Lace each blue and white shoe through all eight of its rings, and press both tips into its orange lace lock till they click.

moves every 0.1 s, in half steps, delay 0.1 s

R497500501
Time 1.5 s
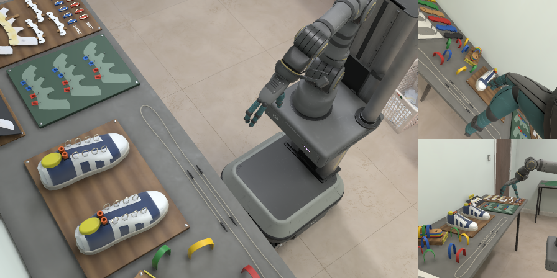C556 R557743435500600500421500439080t513490603i518589604m503590605e621717514

Rm500499500
Ri498500500m500484499
Ri496500500m500463488
Ri496500500m501452468
Ri497500500m502463463
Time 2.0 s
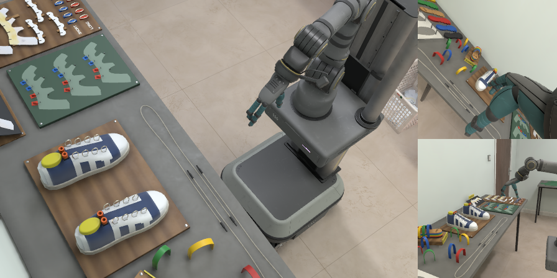C556 R557743435500600500421500439074t513490603i515589604m503564600e621717514

Rm502483472
hold
Rm500498494
Rm500499495
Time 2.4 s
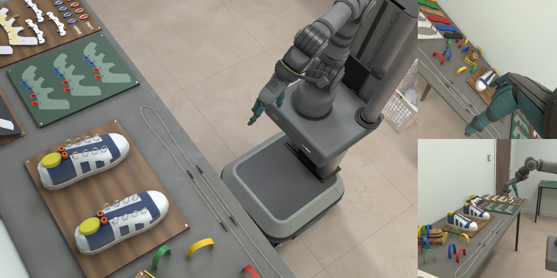C556 R557743435500600500421500439061t513490603i513589604m505537566e621717514

R498496499
R498484499e500486500
R498470499e500470500
R500452500e500454500
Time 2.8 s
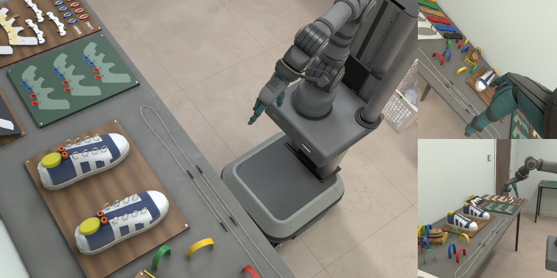C556 R557742435500600500421500439060t513489603i513589604m505536562e621717513

R499440502e498448499
R497438501e499446497
R497440501e499446497
R498446499e501446498
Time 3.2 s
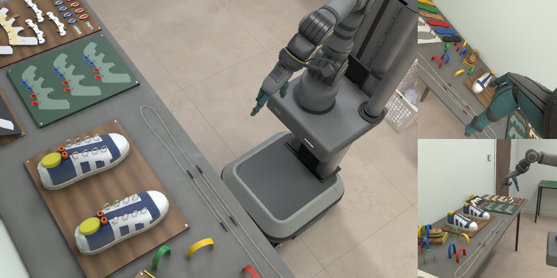C556 R557732435500600500421500439060t513489603i513589604m505536562e620709513

R498446499e500446500
R497446501e500446500
R497446501e500446500
R497448501e500446500
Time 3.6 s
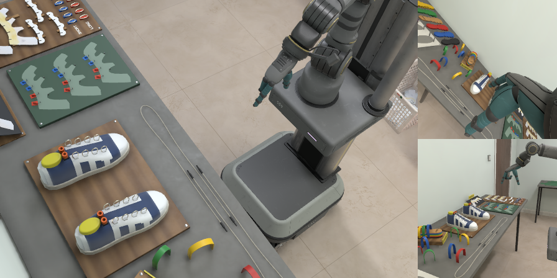C556 R557722435500600500421500439060t513489603i513589604m505536562e620699513

R498448499e500446500
R498450499e499446502
R497456501e501446503
R497470501e503458504
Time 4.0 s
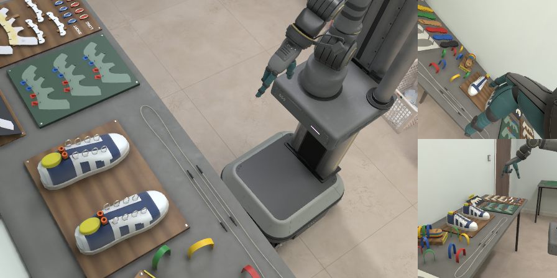C556 R557714435500600500421500439060t513489603i513589604m505536562e620690513

hold
hold
hold
hold
B503497500
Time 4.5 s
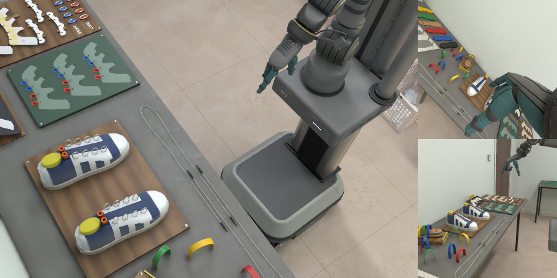C556 R557711435500600500421500439060t513489603i513589604m505536562e621685514

B508491499
B515483498
B522476497
B529469497
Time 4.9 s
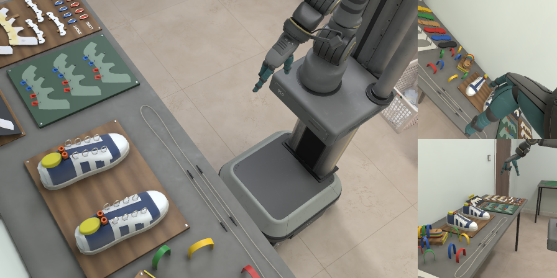C556 R553711436500600500421500439060t513489603i513589604m505536562e616685514

R496500500 B534463497
B539458496
B543453495
B546450495
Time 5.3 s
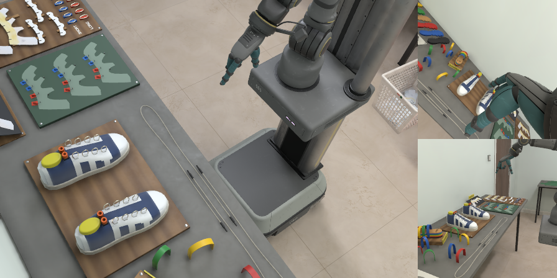C556 R536711439500600500420500440060t513489603i513589604m505536562e597685518

B548447495
B549446494
B550445494
B550446494
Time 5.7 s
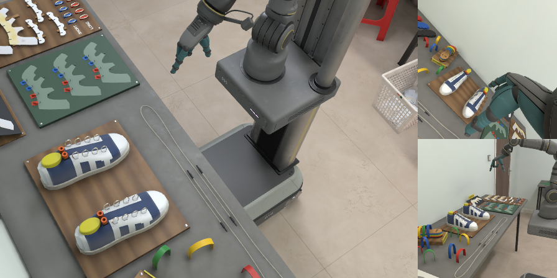C556 R503711446500600500419500441060t513489603i513589604m505536562e569685523

B548447495
B545450495
B542454495
B538459496
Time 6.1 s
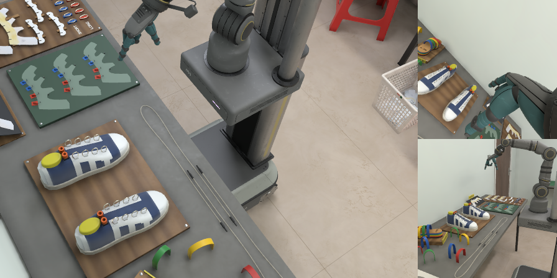C556 R473711454500600500418500442060t513489603i513589604m505536562e541685530

B532465497
B526471497
B520478497
B514485498
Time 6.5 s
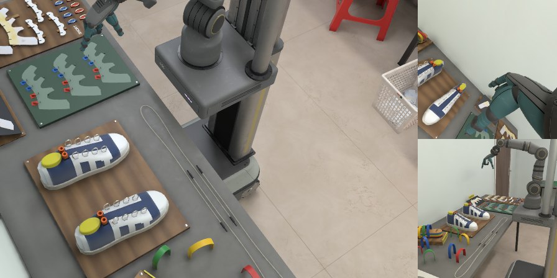C556 R452711459500600500418500443060t513489603i513589604m505536562e521685534

B508492499
hold
hold
hold
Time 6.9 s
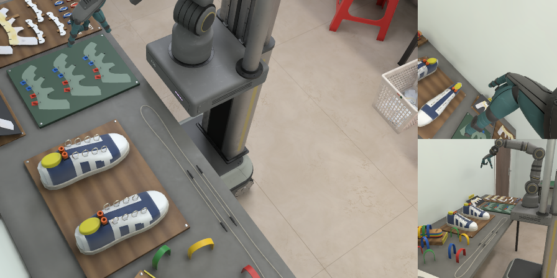C556 R447711460500600500417500444060t513489603i513589604m505536562e515685535

hold
hold
R498500499
R502504492500496500500
R511516476500486500500
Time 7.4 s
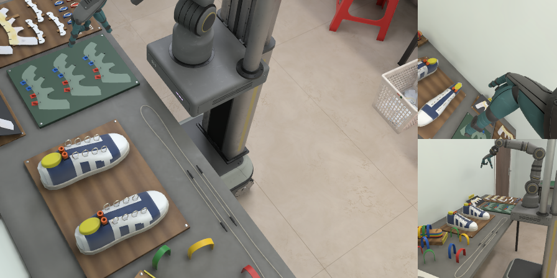C556 R447711460500600500417500444060t513489603i513589604m505536562e515685535

R523532456498474499500e502500490
R537550431496460500500e504500486
R550568413493450501500e505500480
R563584399489444504500e504498478
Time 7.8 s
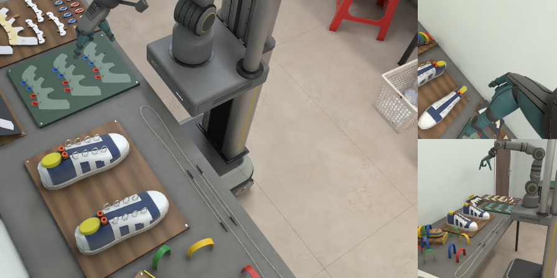C556 R450714455500600500423500436060t513489603i513589604m505536562e516685534

R573598395487440505500e503498475
R580612396481442507500e500500471
R582622406480446510500e498500471
R578628419477456511500e494502471
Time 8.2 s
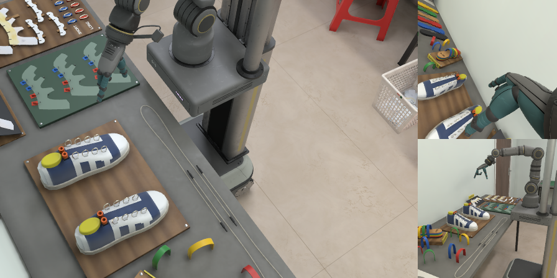C556 R463731436499600492452493412060t513489603i513589604m505536562e516684530

R573626439478468514500e489500471
R570620455481480513500e484502473
R570604469486490511500e481500475
R569582475489500504500e477502478
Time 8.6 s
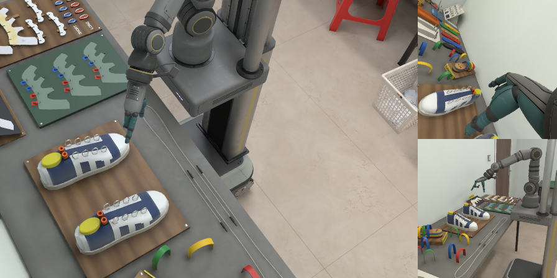C556 R476753423494598479474478406060t513489603i513589604m505536562e515684525

R560556480492510498500e473502483
R541532484493522492500
R516516494496536489500
R489508510503548488500e473502496
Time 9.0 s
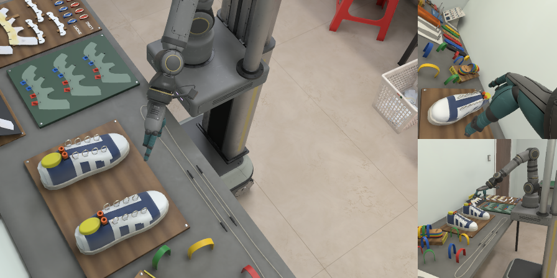C556 R486764420492596474472473408060t513489603i513589604m505536562e510685521

R469510528510558487500e476502500
R459512545518560486500e474502503
R465516556520558485500e479502503
R472516560523552484500e482500505
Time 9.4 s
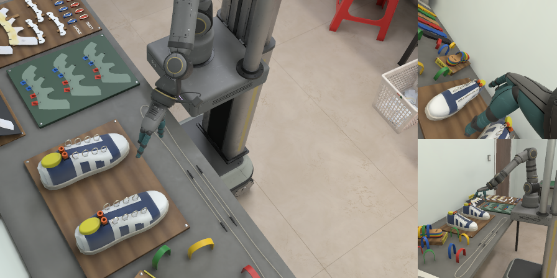C556 R484766422492597479445478419060t513489603i513589604m505536562e506685521

R482516558523544484500e485500504
R490512550522534486500e488502503
R496510538516522490500e492502503
R498504523510514493500e495500502
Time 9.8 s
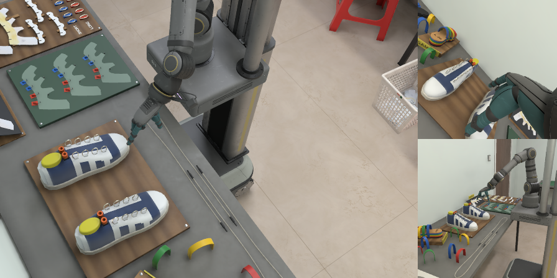C556 R480769433497600495421495439060t513489603i513589604m505536562e503685522

Re497500501
hold
hold
hold
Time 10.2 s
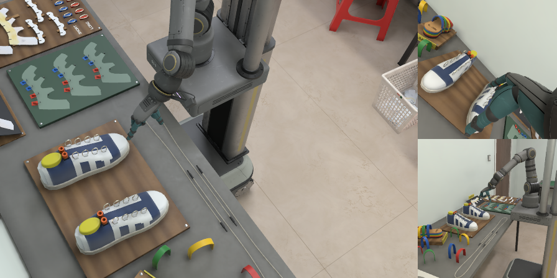C556 R480770436500600500417500444060t513489603i513589604m505536562e503685522

hold
hold
R497500501
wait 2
R514506489t500504501i500496501e488504488
R532512480t500508501i499491500e464510474
R548520469t500511496i500488494e443516462
R548522467t500513490i500486488
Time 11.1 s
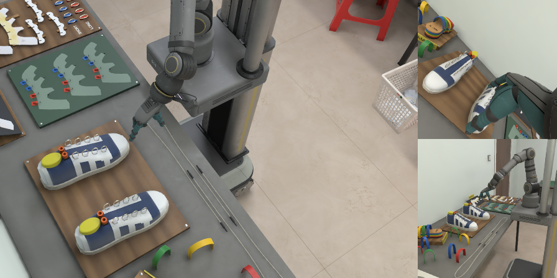C556 R482771435500600500417500444054t513493604i513584605m505536562e501686520

R552526465t500512487i500489487
R574534451t500510489i500490492
R603548436t501511494i501490497
R622560423t501511498i501490500
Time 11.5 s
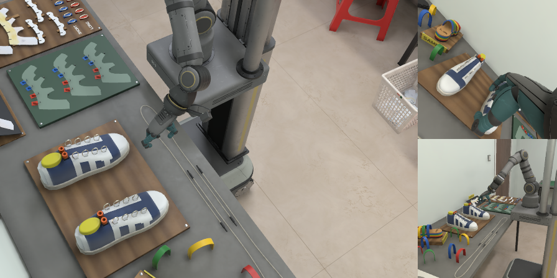C556 R490774430500600500417500444033t513507595i513569593m505536562e491690511

R631566418t501511499i501490500
R633568419t501509500i501495500
R633568419t500503500i500498499
R630572420t500505498i502491496m500500499
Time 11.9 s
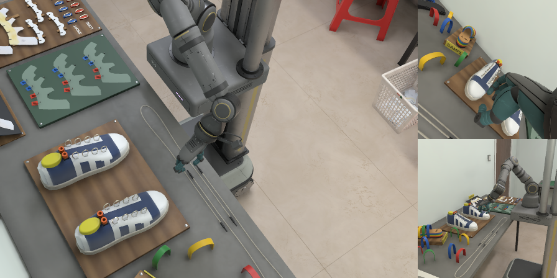C556 R513786415500600500417500444013t514521591i514557592m505536562e492703488

R628576421t499496500i500498500m500501500
R624582424499498497500t500501500
R621586426t501506498i501495499
R600584437t501500500i500502501m500500501
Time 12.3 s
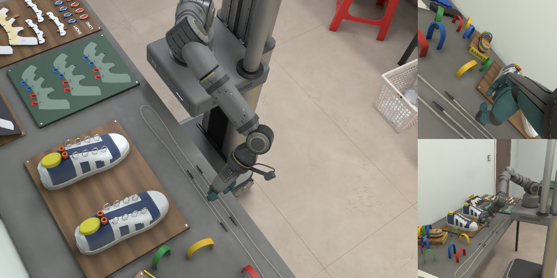C556 R536799401499600501417500444011t514522590i515553591m505537562e507721470

R578576452t500502499i500497499m500499500
R544552472t501508497i501492497m500500498
Rt500502500i500500501m499500500
Rt501507498i501495498m500500499
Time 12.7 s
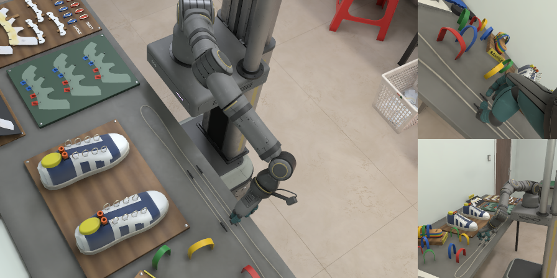C556 R551813392499600501417500444004t515526589i515550590m505536562e523740466

Rt500497502i499505502m500500501
R498498499
Rm500500501
hold
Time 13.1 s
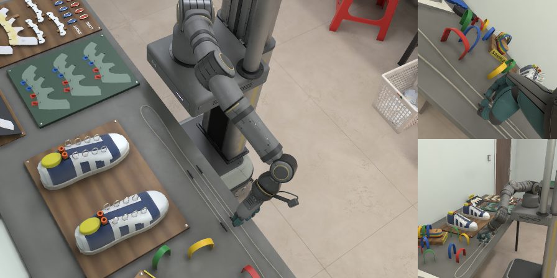C556 R552814392500600500417500444002t515528590i515550591m505537562e524741466

hold
R499520502
R500542500
R502558501
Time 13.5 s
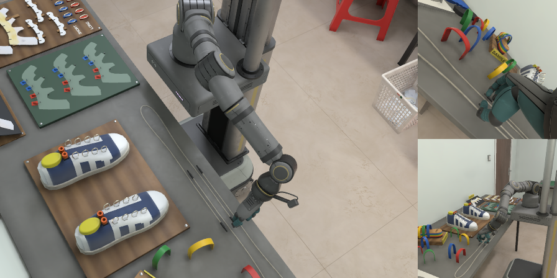C556 R552816392500600500417500444005t515527590i515552591m505536562e524741466

R500554500500502500500
R502540501
R501526503
R507512508
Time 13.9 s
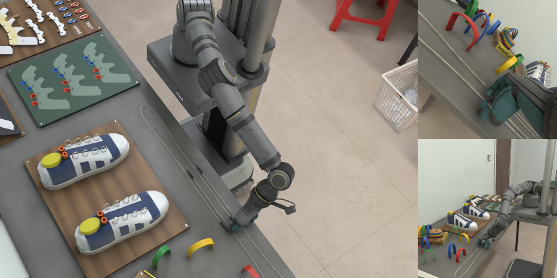C556 R552825391500600500417500444005t515527590i515552591m505536562e527748466

R512504517
R514502526i500501501
R509500533
R498498537t499500501
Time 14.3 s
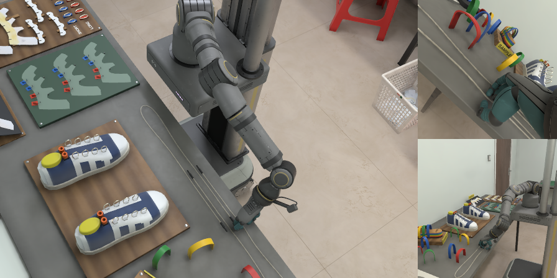C556 R554825394500600500417500444005t515527590i515552591m505536562e527748466

R487492536
R474484527i499501501
R461476517
R448478502500500500500
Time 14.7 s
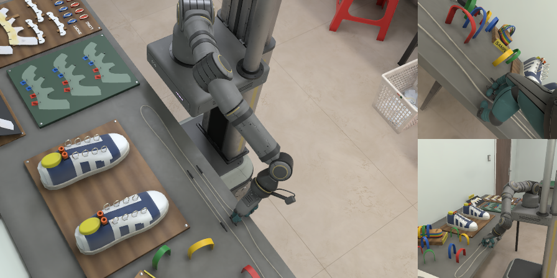C556 R552824399500600500417500444005t514527591i515553592m505536562e523742465

R443482495
R455490492
hold
hold
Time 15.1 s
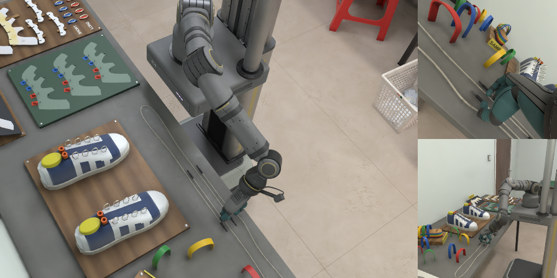C556 R544821399500600500417500444005t514527591i515553592m505536562e516737465

hold
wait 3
R497510501
R496520503500502500500
R497524501
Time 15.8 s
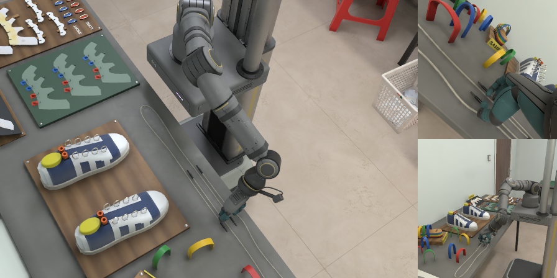C556 R544821398500600500417500444005t514527591i515553592m505536562e516737465

R499520502t500503500i500497500
Rt501505500i501495500
Ri501494500
Rt500504500
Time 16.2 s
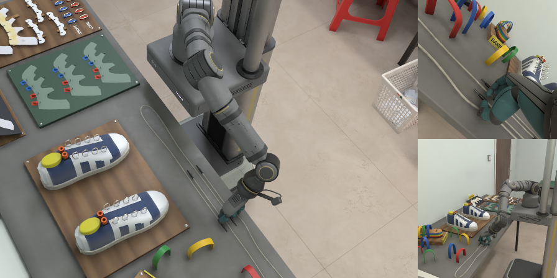C556 R543825399500600500416500445002t514529591i515551592m505536562e516739465

Ri500495500
Rt500502500i500495500
Rt500500499i500499499
Rt501503498i501496498m500500498
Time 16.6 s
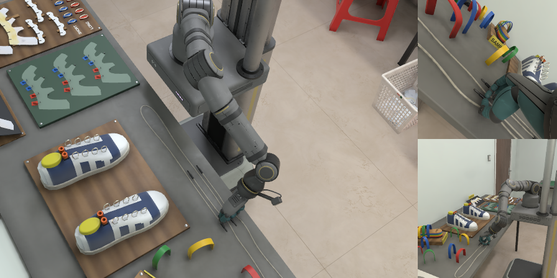C556 R543825399500600500416500445000t514532591i516546592m505536562e516739465

Rt501504498i501496498m500500497
R499490502
R499478502m500500497
R494458504t500504498m500500497
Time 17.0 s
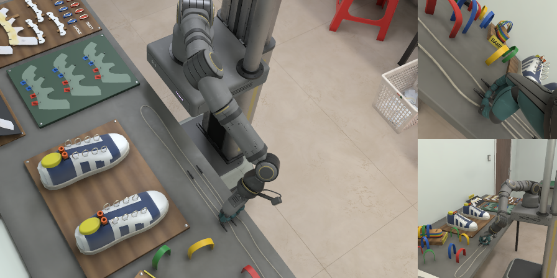C556 R543825399500600500417500445000t515532590i516546592m505536560e516739465

R485440508502500501500
R464418521505500503500
R439402536507500503500m500500498
R414400550510500507500
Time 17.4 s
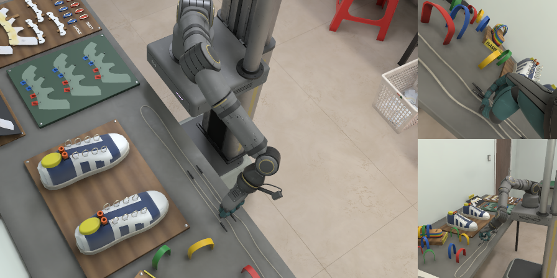C556 R541816400499600501417500445000t515532590i516546592m505537557e513732466

R394410561511500510500
R382434568513500510500m500501498
R370454574512500512500e426428563
R364476578508500511500
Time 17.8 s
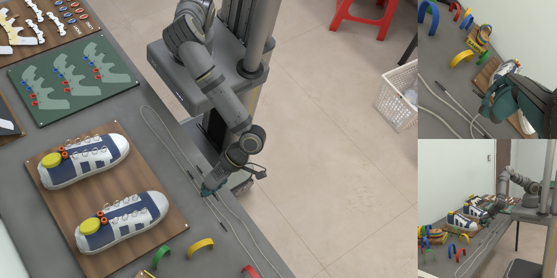C556 R525801409495600506417499445000t515532590i516546592m505537555e501716474

R361488580504500511500
R362496581498500510500
R362498583495500511500
R362500588493500514500
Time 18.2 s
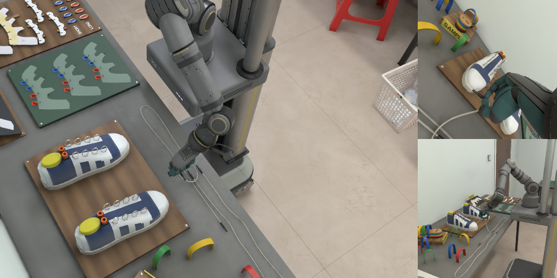C556 R501798422489599508417495444000t515532590i516546592m505538554e490705486

R362500588492500516500
R371500568494502517500
R383498533501502516500
R385496472516502514500e462526491
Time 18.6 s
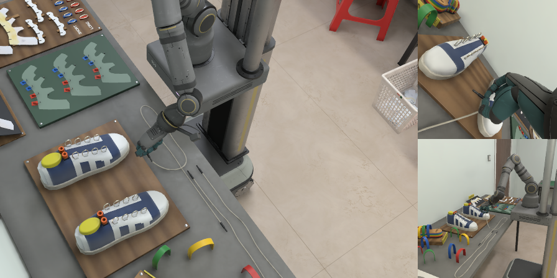C556 R478798436480598504418485445000t515532590i516546592m505538554e487696500

R383494421531504510500
R386492400542506509500
R398486408552506511500
R409468440561504520500
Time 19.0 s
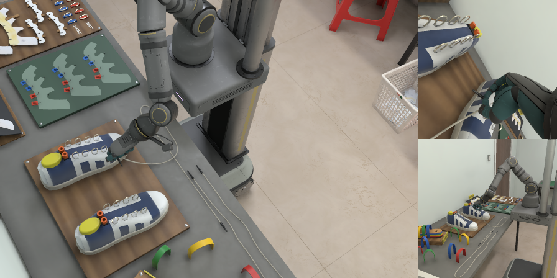C556 R460797429474596514418486444000t515532590i516546592m505538554e480704495

R417448470570504529500
R424438497576502536500
R428440513577502538500
R427454523573502541500
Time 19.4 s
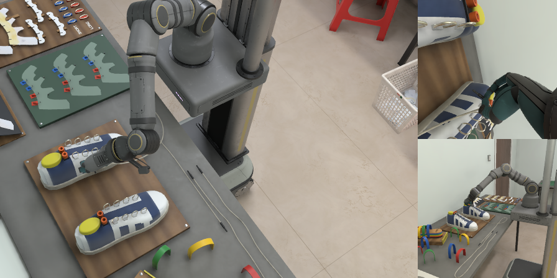C556 R442789421462576553417497444000t515532590i516546592m505538554e480716482

R426470530568502543500
R434484533561500540500
R444492531550500535500
R464496521532500522500
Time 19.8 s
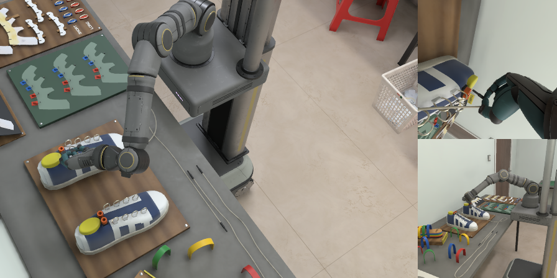C556 R429782426448537577417501444000t515532590i516546592m505538554e483727475

R481498511
hold
hold
R499500502500498500500
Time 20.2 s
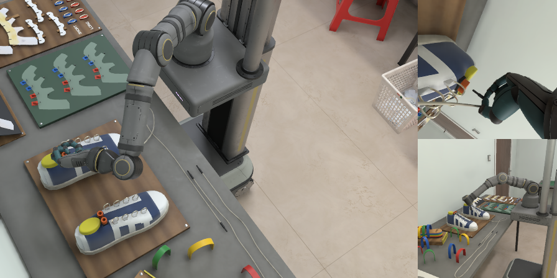C556 R424781428446521581417500445000t515532590i516546592m505538554e483731473

hold
hold
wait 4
R501500503
hold
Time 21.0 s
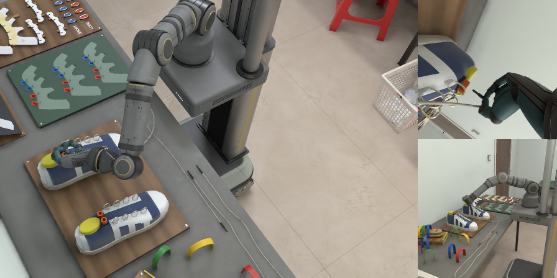C556 R424781428445520581417500444000t515532590i516546592m505538554e483730473

hold
hold
R497512501500502509500
R497524501502502519500
R499530502
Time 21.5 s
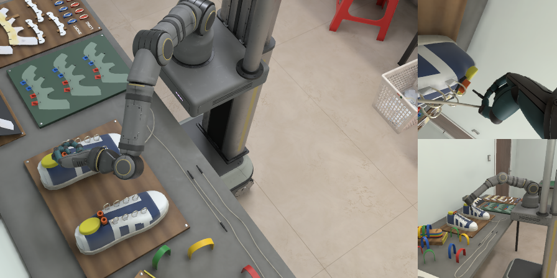C556 R425781428445520581417499444000t515532590i516546592m505538554e483731473

R499524502502502510500
R499514502
hold
hold
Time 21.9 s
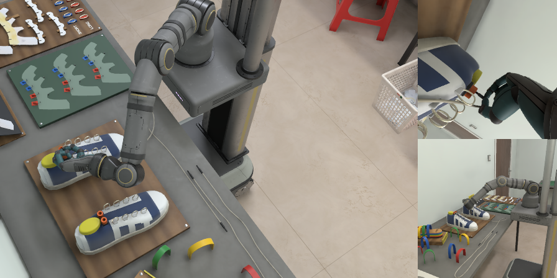C556 R425785428445515582417494445000t515532590i516546592m505538554e484737471

hold
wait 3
R499486502
R499472502498500499500
R505450504487506494500
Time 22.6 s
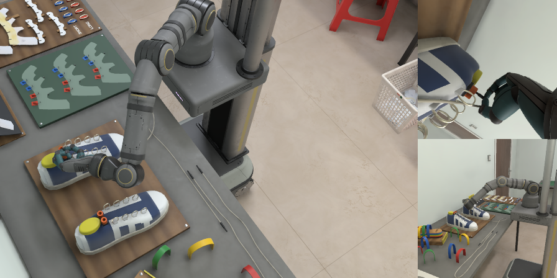C556 R425785428445515582417494445000t515532590i516546592m505538554e484737471

R511434510476514486500
R521418516457528473500
R530410525441540466500
R537416529432546466500
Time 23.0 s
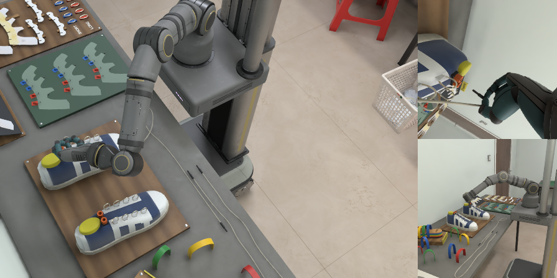C556 R427774430456533583411494455000t515532590i516546592m505538554e484728474

R540428532431550472500
R542444533438554486500
R543452536442558497500
R547460537447560504500
